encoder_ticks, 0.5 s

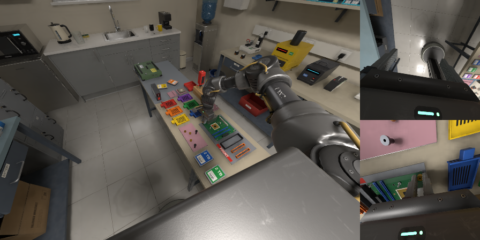R joints 89 38 -128 77 -52 7 -144, 556 -395 47, 0 0 -100, 99 10 0, 14. L joints -30 139 34 103 -72 38 136, 477 416 437, 0 0 -100, 0 -100 0, 110. Torso joints 873. Base. Camera 121 -30 704, 59 -25 -77, -39 -92 0
3057,2480,590,2926,1459,2129,410,14,1708,3630,2435,3217,1224,2483,3596,110,873,0,0,2048

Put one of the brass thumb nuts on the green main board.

3048,2477,590,2918,1466,2128,408,9,1708,3630,2434,3217,1224,2483,3596,110,873,0,0,2048
